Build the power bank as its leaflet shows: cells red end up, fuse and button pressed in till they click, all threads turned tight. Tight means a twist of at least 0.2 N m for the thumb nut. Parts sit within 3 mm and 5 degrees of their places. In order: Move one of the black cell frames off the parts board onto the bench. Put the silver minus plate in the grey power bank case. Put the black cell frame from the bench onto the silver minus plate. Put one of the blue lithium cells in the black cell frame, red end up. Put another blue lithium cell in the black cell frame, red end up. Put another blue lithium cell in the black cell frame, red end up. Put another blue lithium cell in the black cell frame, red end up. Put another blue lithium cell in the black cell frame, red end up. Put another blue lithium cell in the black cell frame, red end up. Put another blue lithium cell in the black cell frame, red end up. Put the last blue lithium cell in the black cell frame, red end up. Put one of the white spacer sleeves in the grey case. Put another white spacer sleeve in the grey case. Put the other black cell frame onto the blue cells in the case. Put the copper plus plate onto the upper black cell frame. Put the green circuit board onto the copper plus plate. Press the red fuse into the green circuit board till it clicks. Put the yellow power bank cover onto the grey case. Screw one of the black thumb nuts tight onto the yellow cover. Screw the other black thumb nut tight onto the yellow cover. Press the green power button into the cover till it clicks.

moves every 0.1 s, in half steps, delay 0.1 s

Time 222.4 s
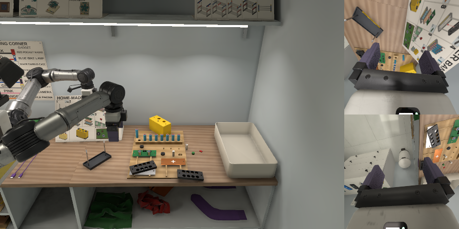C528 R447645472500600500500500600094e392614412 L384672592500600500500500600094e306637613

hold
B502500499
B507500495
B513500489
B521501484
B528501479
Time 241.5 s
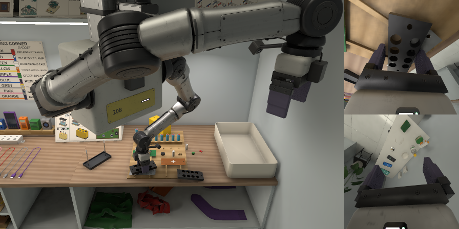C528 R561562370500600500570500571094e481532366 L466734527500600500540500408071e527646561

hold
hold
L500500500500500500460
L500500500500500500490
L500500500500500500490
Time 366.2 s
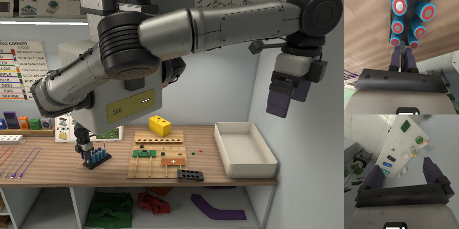C528 R561562370500600500570500571094e481532366 L387725534500600500579500439012e461649551

L500504500500500500507
hold
hold
hold
hold
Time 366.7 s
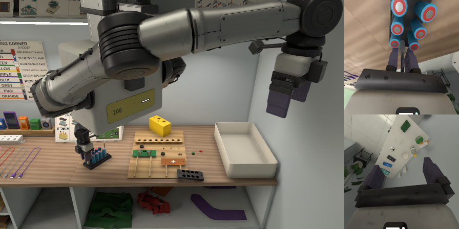C528 R561562370500600500570500571094e481532366 L387726534500600500579500439019e461649551

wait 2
L500474500e508498507
L500448500
L501422502
L505410502500502500540
L529416496500506500540
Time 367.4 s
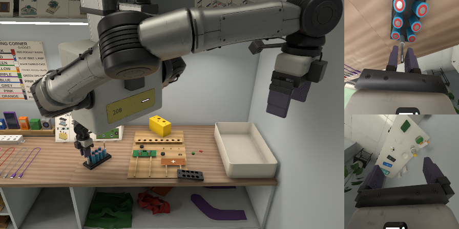C528 R561562370500600500570500571094e481532366 L388714534500600500579500439019e464646557

L561436491497510499540
L594466486496516500540e585510530
L609490485496520502540e603518521
L617506483498520501538e609518516
L618514485498520501500
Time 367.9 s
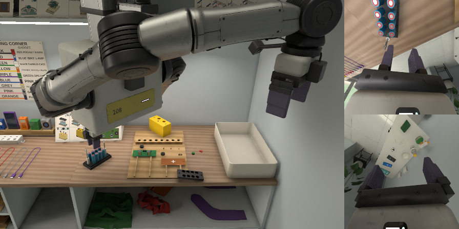C528 R561562370500600500570500571094e481532366 L408702531498600499571501429047e486647564

L615516484496520502500
L615518484496520502500
L615518484498520501500
L615518484498520501500
L613518483497520504500e608486492
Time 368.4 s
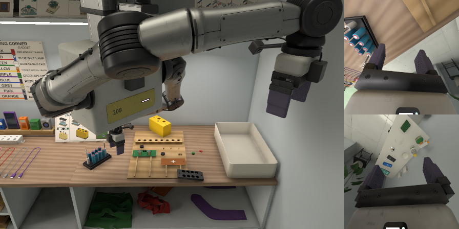C528 R561562370500600500570500571094e481532366 L438707527496600498556500417071e514646566

L613518485497520504500e608480487
L613518485498520501500e604472487
L613516485498520501500
L613516485499520503500
L613518485499520503500
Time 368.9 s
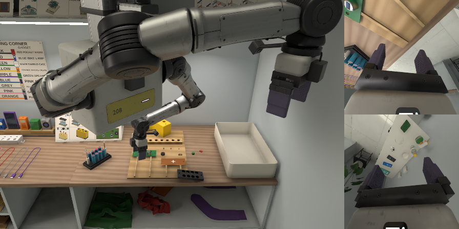C528 R561562370500600500570500571094e481532366 L467711523493600497540500408071e540638563

L613518485499520503500
L613518485499520503500
L614516486499520503500
L613518485499520503500
L613522485499520503500
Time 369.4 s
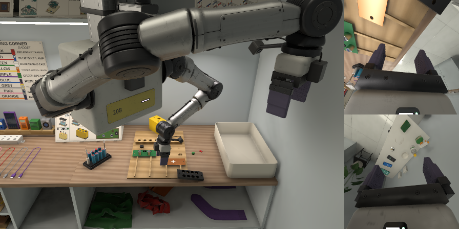C528 R561562370500600500570500571094e481532366 L494715519490599498524500403071e556627560

L612528486499518503500
L607532486499518503500
L599534487499518503500
L578530489499514503500
L553520493499510503500
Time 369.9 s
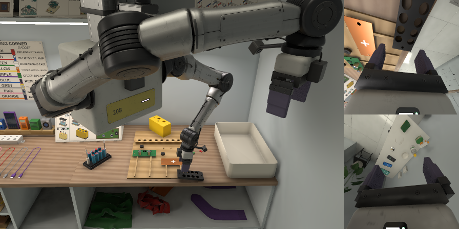C528 R561562370500600500570500571094e481532366 L525724515487599499506500400071e567616556

L525510496
hold
hold
hold
hold
